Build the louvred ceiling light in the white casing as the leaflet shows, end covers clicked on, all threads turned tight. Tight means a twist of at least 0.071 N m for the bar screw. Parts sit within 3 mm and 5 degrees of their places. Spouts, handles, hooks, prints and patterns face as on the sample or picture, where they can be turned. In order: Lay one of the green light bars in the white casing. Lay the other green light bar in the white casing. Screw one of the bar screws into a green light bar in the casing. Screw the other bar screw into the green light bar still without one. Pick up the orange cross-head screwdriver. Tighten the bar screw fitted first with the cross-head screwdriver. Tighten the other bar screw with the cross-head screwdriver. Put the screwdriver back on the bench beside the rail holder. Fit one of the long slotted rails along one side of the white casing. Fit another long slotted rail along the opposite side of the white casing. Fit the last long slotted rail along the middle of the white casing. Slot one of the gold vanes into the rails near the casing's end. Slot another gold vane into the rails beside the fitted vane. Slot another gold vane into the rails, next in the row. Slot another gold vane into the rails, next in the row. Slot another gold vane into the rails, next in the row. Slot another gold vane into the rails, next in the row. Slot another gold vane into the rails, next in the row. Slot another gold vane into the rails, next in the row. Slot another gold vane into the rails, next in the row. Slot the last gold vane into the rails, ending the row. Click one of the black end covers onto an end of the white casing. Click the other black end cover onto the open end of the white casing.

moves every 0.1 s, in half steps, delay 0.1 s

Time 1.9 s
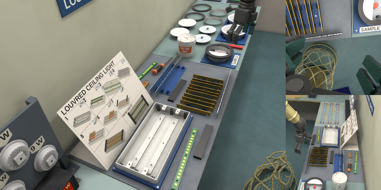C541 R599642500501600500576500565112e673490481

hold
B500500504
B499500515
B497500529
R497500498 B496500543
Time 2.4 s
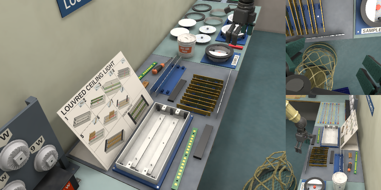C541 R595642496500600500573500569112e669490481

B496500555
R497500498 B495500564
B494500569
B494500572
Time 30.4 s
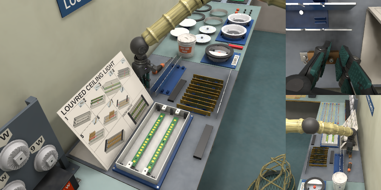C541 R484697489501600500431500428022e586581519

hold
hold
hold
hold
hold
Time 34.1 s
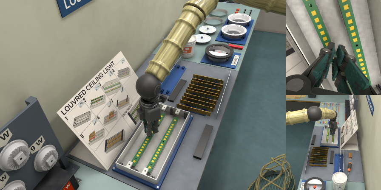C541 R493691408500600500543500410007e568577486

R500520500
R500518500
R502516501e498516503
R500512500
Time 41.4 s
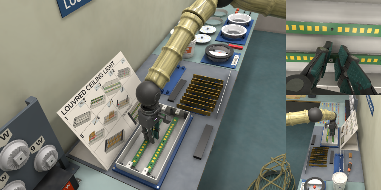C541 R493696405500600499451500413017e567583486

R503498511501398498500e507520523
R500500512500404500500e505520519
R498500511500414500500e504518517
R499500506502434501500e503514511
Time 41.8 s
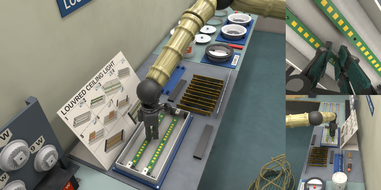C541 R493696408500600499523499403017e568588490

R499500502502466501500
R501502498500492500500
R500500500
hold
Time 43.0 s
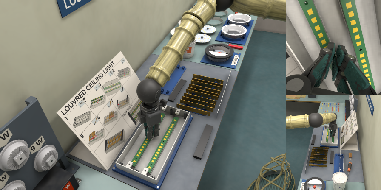C541 R494696408500600500540500408007e568588490

R502500489500568500500
R500500488500588500500
R498500487498598499500
R497500486498602499500
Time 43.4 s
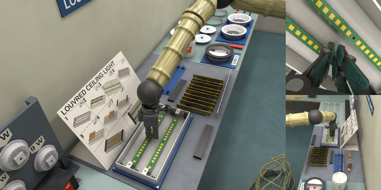C541 R494696406500600500470500404007e567583486

R494500487500604500500e495478474
R493500489500606500500e495480474
R490500489500606500500e495480471
R489500491500608500500e496476469
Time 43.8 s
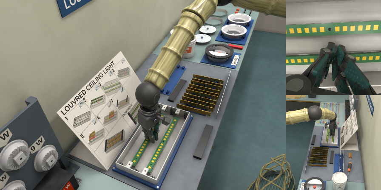C541 R492696404501600500416501446007e565578479

R489500495499608502500e496474469
R488500497499608502500e497474470
R488500500500608500500e497476467
R489500503500610500500e498474468
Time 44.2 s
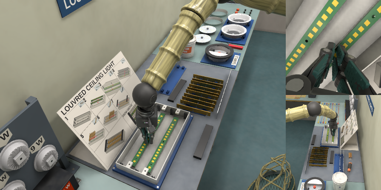C541 R489696403501600500403501524007e565573472

R490500505500612500500e499470467
R492502509500614500500e501468465
R494502510500614500500e502468463
R497502512502614501500e503468462
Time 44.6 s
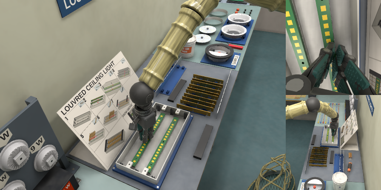C541 R487696405500600499465501594007e565566465

R500502512503614499500
R503502511501614498500
R505502510501614498500e506464452
R508502510501614498500e506466452
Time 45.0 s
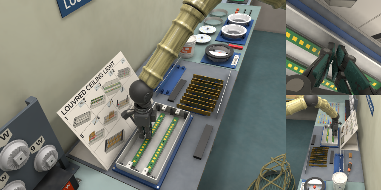C541 R487696408500600499548501587007e566559456

R510502506501612498500e507466443
R511502505501612498500e507468439
R512502503501614498500e509470437
R514502500501614498500e511472434
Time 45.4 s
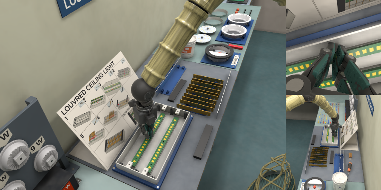C541 R489696410500600499595500531007e567552444

R514502497501612498500e511476429
R512502496501592498500e508486453
R508502495501562498500e502496489
R505502496500536500500e500500504
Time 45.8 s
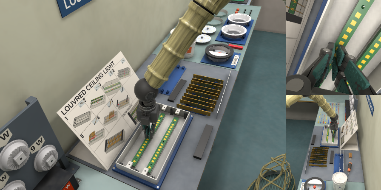C541 R492696410500600500592500462007e569548435

R502502497498520499500
R501502498498510499500
R501502498500502500500
hold
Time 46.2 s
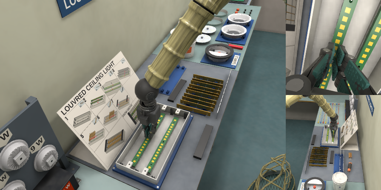C541 R492696410500600500589500455007e569548435

hold
R501502498500498500510
hold
hold
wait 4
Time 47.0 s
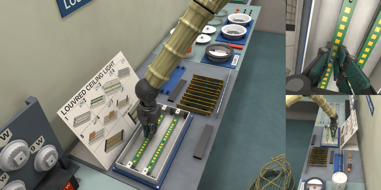C541 R492696410500600500589500455017e569548435

R498502499
R498502499500490500500
R494498501500460500500
R492498502500428500500
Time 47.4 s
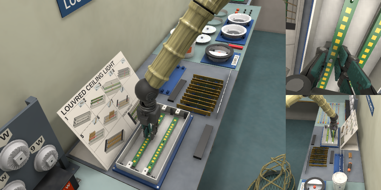C541 R491696410500600500597500474017e569548437

R489498503500406500500e490522565
R489500498500394500500e491528572
R488498497500390500500e492532566
R488500493500388500500e492534559
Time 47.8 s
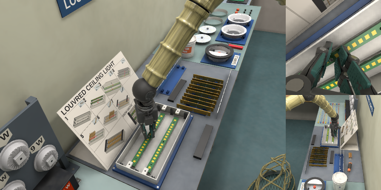C541 R489696410500600500591500542017e567554451

R489500491500390500500e493534552
R492500490500390500500e494536551
R495500490500390500500e495536546
R496498488500390500500e496534540
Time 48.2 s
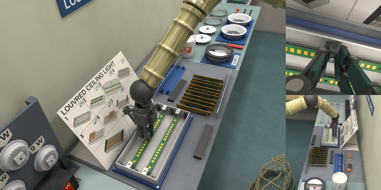C541 R487695408500600500530500595017e565562462

R501500487500388500500e496536537
R504502486500388500500e498532534
R505500489500390500500e499530532
R506500490500390500500e499532532
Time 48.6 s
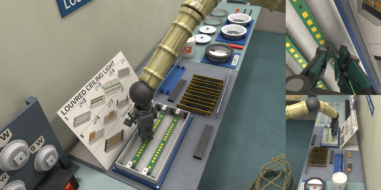C541 R488695405500600500440500580017e565569469

R508500491500390500500e501530533
R511500493500390500500e500530531
R512500496500388500500e503526530
R514500497500390500500e504524528
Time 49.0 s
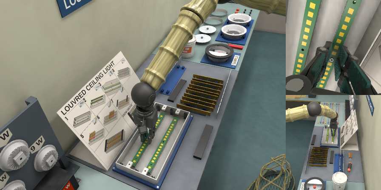C541 R490695403500600500402500519017e565576476

R513500498500392500500e504524528
R512500503500394500500e504524528
R511502505500394500500e505520526
R509500508500394500500e505522526
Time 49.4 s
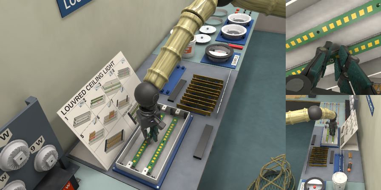C541 R493695404500600500424500434017e566580482

R509500508500394500500e505524526
R506502509500394500500e506526528
R503500511500396500500e505536529
R503500511500398500500e506532528
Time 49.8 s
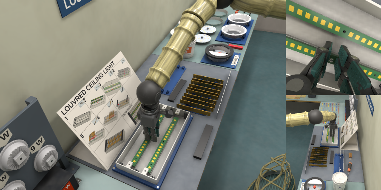C541 R494695406500600500484500401017e567586488

R500500512500406500500e506520520
R497498508500418500500e505516515
R500500504500446500500e502510508
R501500503500476500500
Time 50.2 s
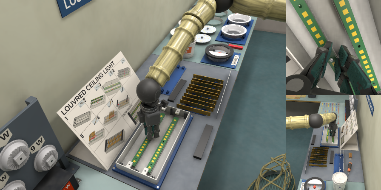C541 R493696408500600499541499409017e568590491

hold
R500500500
hold
R500502500
R500504500502502501483
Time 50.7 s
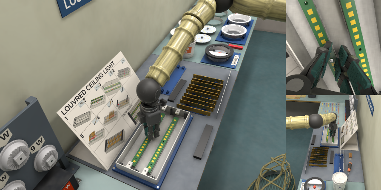C541 R493696408500600499544499410017e568590491

R500504500
R500502500500500500500
R500502500
hold
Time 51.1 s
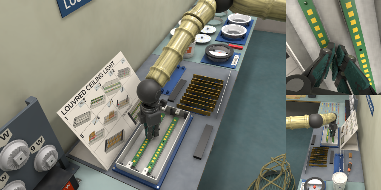C541 R493696408500600500543500410007e568590491

R501502498500520500500
R501502494500548500500e499494494
R501502491500574500500e495476481
R500502488500594500500e496468476
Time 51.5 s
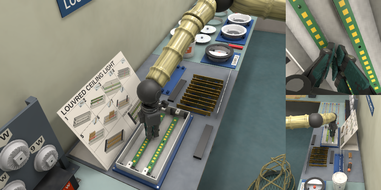C541 R494696407500600500512500401007e567587489

R498502487500602500500e495478478
R496502488498604499500e495480478
R495502490497604501500e493480474
R494502491500604500500e496478476
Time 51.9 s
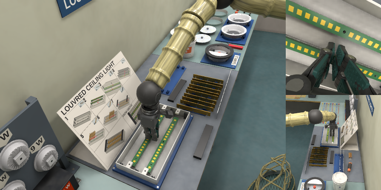C541 R493696405500600500439500421007e566582484

R491502492500604500500e494484475
R489502495500606500500e495480474
R488502497500608500500e496476472
R488502500500608500500e496476472
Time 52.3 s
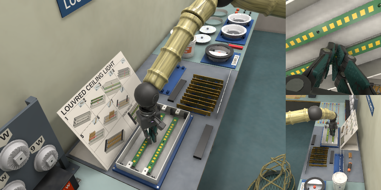C541 R491696403500600500401500489007e565578478

R489502503500608500500e498476473
R490502505500608500500e498476473
R491502506502608501500e500474474
R492502509502610501500
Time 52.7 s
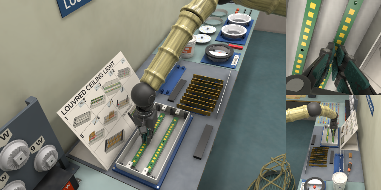C541 R488696404500600500424500565007e564573472

R494502510500612500500
R497502512500614500500e502466466
R499502513500614500500e502468466
R503502511500614500500e503466462
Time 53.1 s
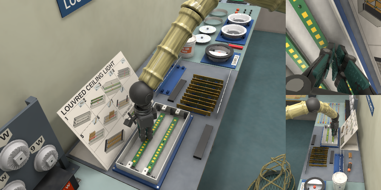C541 R487696406500600499488501599007e565566465

R505502510500614500500e503464457
R508502510500614500500e505462454
R509502508500614500500e506462449
R513502506501614498500e507462443
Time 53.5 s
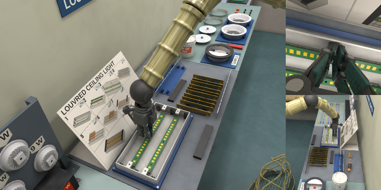C541 R488696409500600499567501574007e566558456

R514502504501614498500e508464441
R513502501500614500500e509468437
R513502498500612500500e509472433
R511502497500590500500e509478444
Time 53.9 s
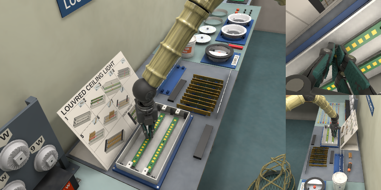C541 R490696410500600500600500497007e568551443

R508502498500560500500
R504502498500534500500
R503502499500518500500
R501502498500508500500
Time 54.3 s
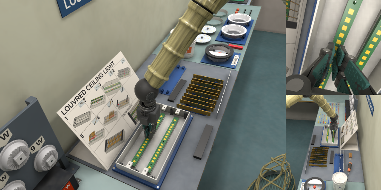C541 R492696410500600500590500457007e569548437

hold
R500502500
hold
R500502500500500500510
hold
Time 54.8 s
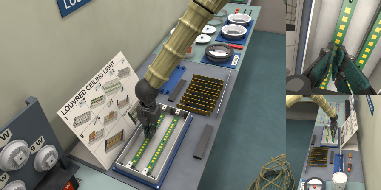C541 R492696410500600500589500455008e569548436

hold
hold
R500502500500496500500
R497500501500472500500
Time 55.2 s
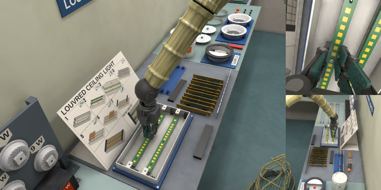C541 R492696410500600500590500455017e569548436

R494498501500440500500
R490496501500414500500e492518559
R488498500500398500500e491526567
R487500499500390500500e490532565
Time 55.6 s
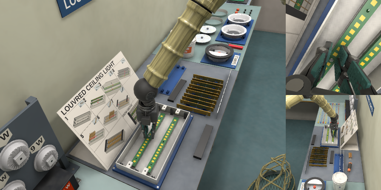C541 R490695410500600500599500513017e567552447

R489500495500388500500e491536560
R490498494500390500500e493536557
R492500490500390500500e493538550
R493500489500390500500e493538545
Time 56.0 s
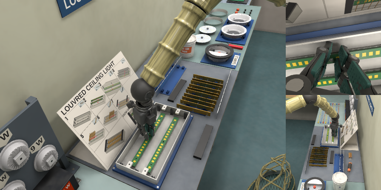C541 R488695409500600500556500583017e566560459

R494500487500390500500e495536539
R498500487500390500500e496536537
R501500487500388500500e497536536
R505500489500388500500e497532531
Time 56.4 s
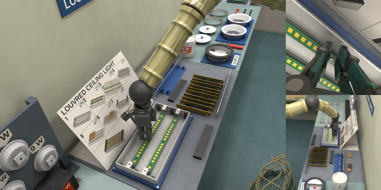C541 R487695406500600500487500599017e565568468

R507502488500390500500e498530529
R509500489500390500500e500530531
R511500490500390500500e501528529
R510500495500390500500e504524531
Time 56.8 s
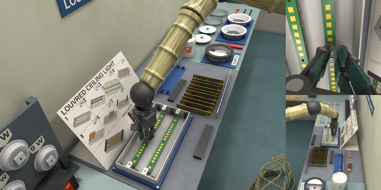C541 R489695404500600500412500548017e565574474

R512500496500390500500e504524531
R513500498500390500500e504524528
R512500500500392500500e505520526
R512500503500394500500e505522526
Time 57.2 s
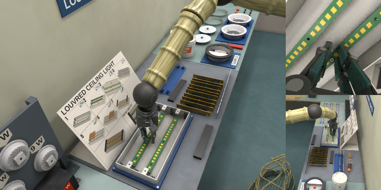C541 R491695404500600500403500477017e565579480

R511500509500396500500e505522529
R509500508500394500500e506520528
R506500509500394500500e506522525
R505500510500396500500e505534529
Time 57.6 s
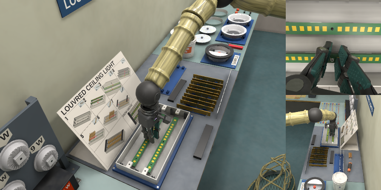C541 R493695405500600500449500414017e567584486

R503500511500398500500e505538529
R502502513500402500500e505526522
R499500509502412501500e503518514
R499500506502432501500
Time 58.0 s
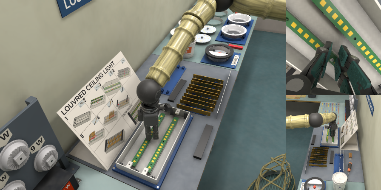C541 R494695408500600500528500404017e568590491

R500500504500464500500
hold
hold
hold
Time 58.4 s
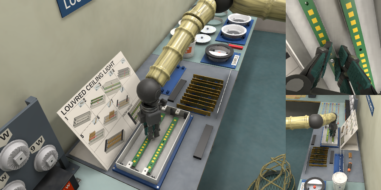C541 R493696408500600500543500410017e568590492

R501502498
R501506498500500500483
hold
hold
R499502497
